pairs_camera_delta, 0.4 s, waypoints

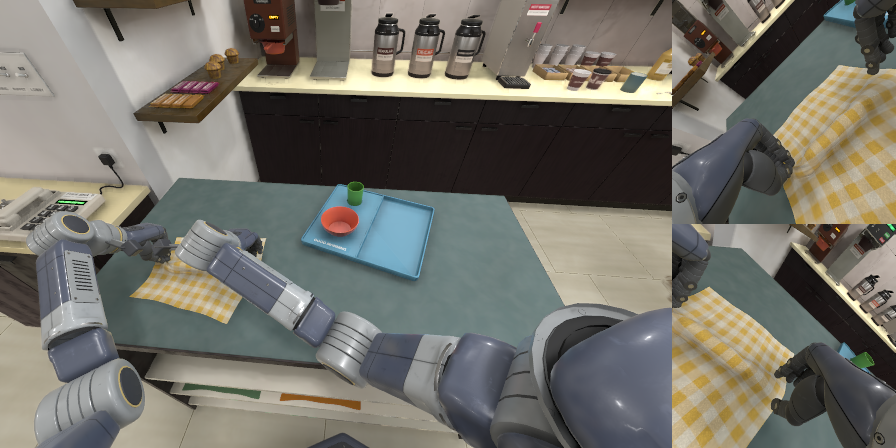R -242 96 684, 0 69 73, -2 -73 69, 31, tips 13 23 124, 25 67 129, 1 72 128, -13 69 124, -31 72 112. L -449 87 707, 0 69 72, -25 70 -67, 0, tips 13 -39 122, 21 -45 124, 3 -46 125, -12 -47 122, -28 -49 110. Base. Head -19 45. Camera 612, 0 -70 -71

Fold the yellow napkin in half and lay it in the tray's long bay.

R: position x=+0 y=+8 z=+8 grip=+43 thumb thumb_x=+2 thumb_y=-21 thumb_z=-1 index index_x=-3 index_y=+24 index_z=-3 middle middle_x=+2 middle_y=+20 middle_z=-3 ring ring_x=+1 ring_y=+22 ring_z=-2 little little_x=+3 little_y=+19 little_z=-3 | L: position x=+0 y=+19 z=+18 thumb thumb_x=+7 thumb_y=-33 thumb_z=-19 index index_x=-3 index_y=+20 index_z=-11 middle middle_x=+2 middle_y=+10 middle_z=-6 ring ring_x=+0 ring_y=-1 ring_z=+0 little little_x=+0 little_y=+0 little_z=+0
